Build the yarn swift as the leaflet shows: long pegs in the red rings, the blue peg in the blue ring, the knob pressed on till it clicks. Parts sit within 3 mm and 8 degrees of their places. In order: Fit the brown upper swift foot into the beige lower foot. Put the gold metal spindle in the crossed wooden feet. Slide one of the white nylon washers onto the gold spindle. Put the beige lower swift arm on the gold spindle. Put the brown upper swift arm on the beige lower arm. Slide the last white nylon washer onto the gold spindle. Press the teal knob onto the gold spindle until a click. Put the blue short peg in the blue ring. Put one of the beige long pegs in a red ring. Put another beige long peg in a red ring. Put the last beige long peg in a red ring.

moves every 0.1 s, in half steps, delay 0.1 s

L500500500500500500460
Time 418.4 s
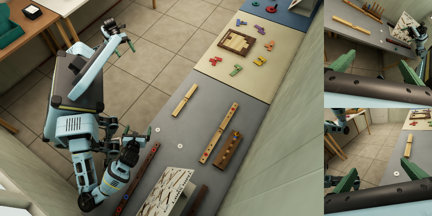C559 R456760374510540591599495491110e398780285 L434740491550548428436464432110e385784554

R514506499500502500500 L505510510502498500460
R534514494498506502500 L511524525504496500460
R557524490498510502500 L519540544508492499466
R577534488496514502500 L526554558510490499500
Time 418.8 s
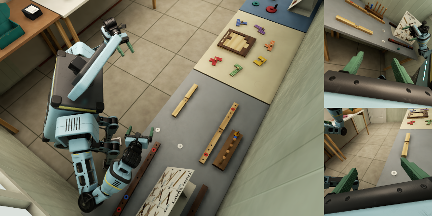C559 R460762374512541590599496488110e399779285 L435744495552549430437466430064e383786553

R591540486496518502500 L531562567512488499500
R597540484496518502500 L532568573514486499500e443530492
R599540486496518502500 L532568573514486499500e441522494
R601540487496520502500 L532568573514486499500
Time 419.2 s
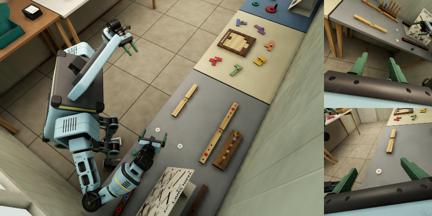C559 R480771371522543587597498477110e405775285 L442758509558554439443473422052e374794550

R602534495494524505500e556522532 L534568575514486499500
R604522509495528507500e564522540 L534570575514486499500
R586496531492528505500 L532568575514486499500
R558468556492528505500 L532568575514486499500
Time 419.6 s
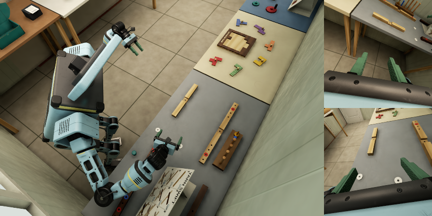C559 R502777371535548581592500460110e417778291 L449772526564559451451482415052e366799547

R521446570494526505500 L532568575514486499500
R492434575494520503500 L532570575514486499500
R473430571496514502500 L530566571514486497500
R465428570496512502500 L529564569514486497500e497514486
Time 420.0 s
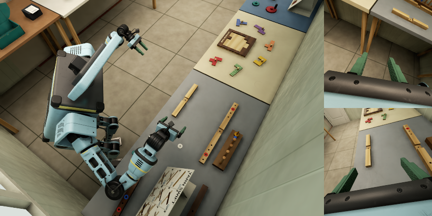C559 R505766386546553571584500446110e431775298 L456787542569563464459492409052e362803544

R463432568496510502500 L526552560512488499500
R463432568498510502500 L521540548508490499500
R463434566498510502500 L513526529506494499500
R462436564498508502500 L505512512
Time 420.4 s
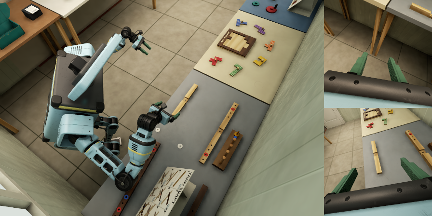C559 R497751400551555566579500439110e443770308 L461798554572564474467499406052e362805542

R469444553498508502500
R474456543498506502500
R485474526
R493490511
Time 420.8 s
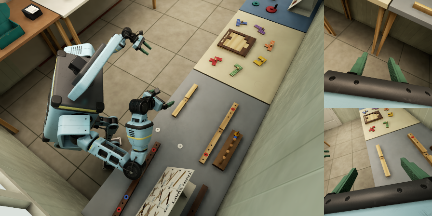C559 R491739411553557562576500435110e455760321 L461799555572564475467500406052e362805542

R498498502500500500500
hold
hold
R500496500 L500496500e494492505
R500484500e498488502 L500484500e482468516
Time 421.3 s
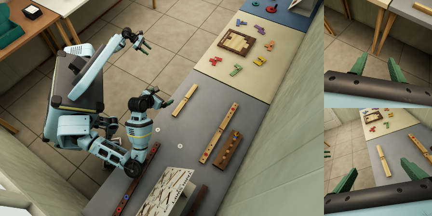C559 R490739412553557562576500435110e455760321 L461799554572564475467500406052e362805542

R500468500e498474502 L500468500e472444525
R500456498500500498500e496460502 L500456502500500498500e473430527
R498448498e496452502 L500448500e475426527
R498446500e498450504 L500446500e480428524
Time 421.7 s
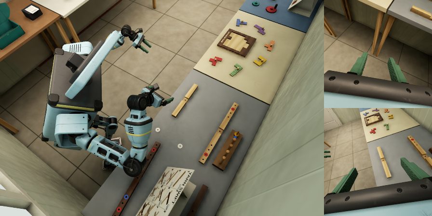C559 R490733412554557562576500435110e454755322 L461792555573564475467501406052e357794547

R500452500e496454502 L500452500e486438516
R500456500e494456501 L500456500e489444509
R500458500e492456499 L500456500e489442509
R500458500e490456499 L500458500e489442507
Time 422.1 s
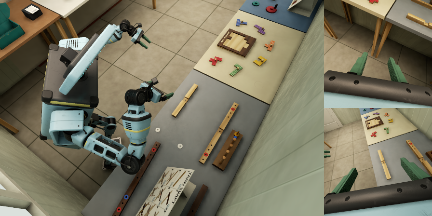C559 R490722412554557562576499435110e454744323 L461781555573564475467501406052e354780551

R500456500500500498500e490454497 L500456500500500498500e489440507
R498454500e490452497 L500454500e489440509
R498460500e488456497 L500460500e491444507
R500462500e486458497 L500462500e491442507
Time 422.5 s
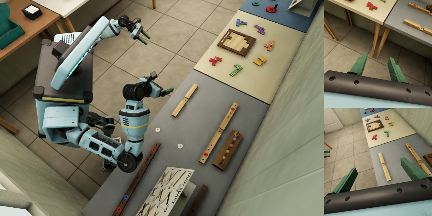C559 R490712412554556562576499435110e452734322 L461771555573563475467501406052e352767553

R502464500e484458498 L500464498500500502500e489438507
R502472500500500502500e479462496 L500472498e489438507
R504486500e479470494 L498486500500500502500e486444505
R504504500500500502500 L498504500e488466505
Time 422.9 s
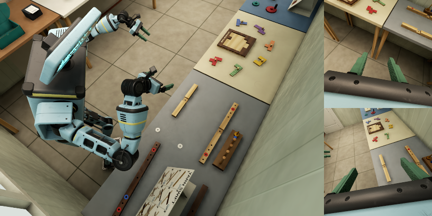C559 R490704412554556562576499435110e448725322 L461763554573563475467501406052e349754554

R504508500 L500508500498500502500e494486505
hold
R500492500500500500500
R498496500
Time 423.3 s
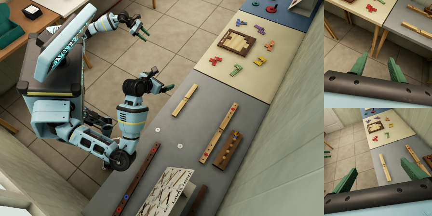C559 R491705412553557562576500435110e446724321 L461765554572564475467500406052e348749555

hold
B500501496
B501503490
B503505482
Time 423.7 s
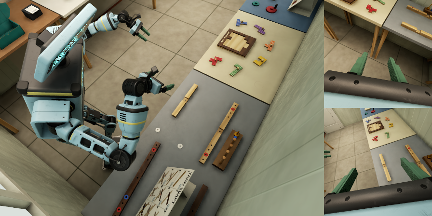C559 R491705411553557562576500435110e446724321 L462764554572564474467500406052e349749555

B504506474
B504508467
B505510461
L498498500 B506512454
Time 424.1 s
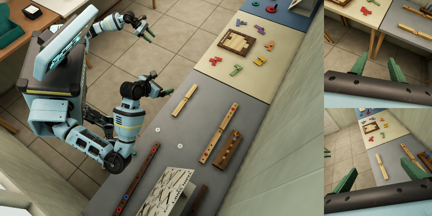C559 R491705404558557558571500429110e440724317 L472764549570564469460500408052e360749558

B507513448
B508514441
B509516436
B509517433
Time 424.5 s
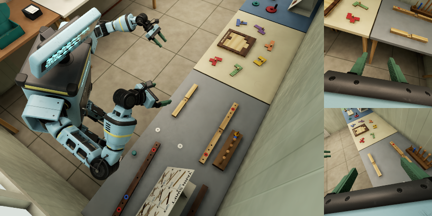C559 R489704389566557548559500419110e425723311 L493764535565564459446500416052e383749561

B510518429
B511519423
B511519421
B511520418
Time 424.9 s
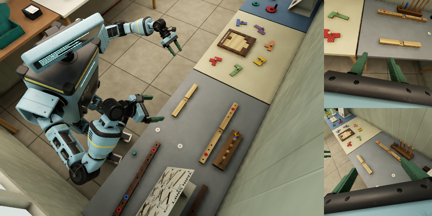C559 R483704369575557533541500409110e404723306 L518764510554564446430500429052e416749560

B512520417
B512520417
B512521416
B512521416
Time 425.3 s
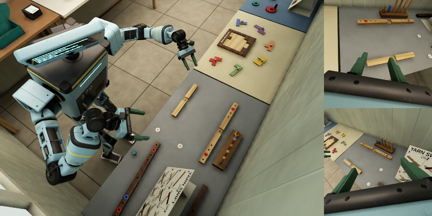C559 R471704347581557514517500401110e379723306 L539764476539564434414500449052e453749549

B511520418
B511519420
B511519422
B511519425
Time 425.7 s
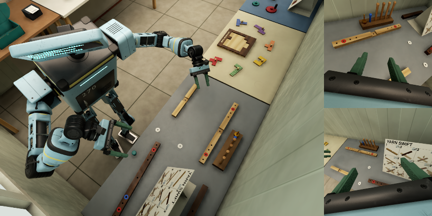C559 R453704330582557493492500400110e354723313 L552764437521564427404500472052e487749529

B510518428
B509517432
B508515438
B508514443
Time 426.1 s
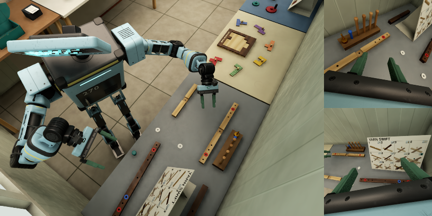C559 R435704318578557476470500405110e334723323 L555764401505564424400500493052e511749505

B507513449
B506511455
B505509461
B504508469
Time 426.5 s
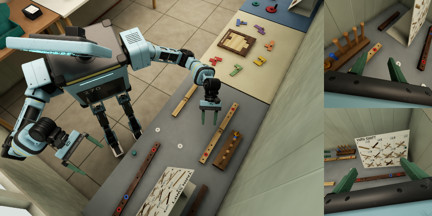C559 R421704312573557464455500410110e322723333 L552764376493564424400500509052e525749485

B503506476
B502504483
B501502491
hold
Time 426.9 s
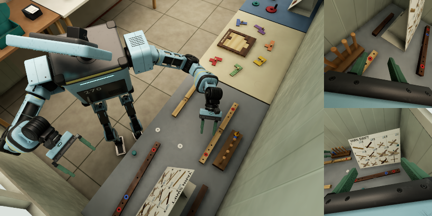C559 R413704310570557458449500414110e316723339 L549764363487564425401500517052e530749475

B500501499
B500501497
B501501495
B501502494
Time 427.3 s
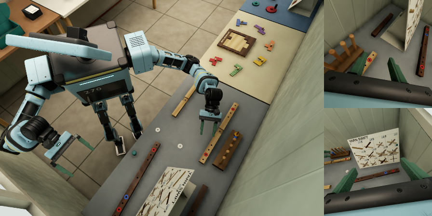C559 R412704310570557457448500415110e316723339 L548764362486564425402500517052e531749474

B501502492
B501502490
B501503489
B501504488
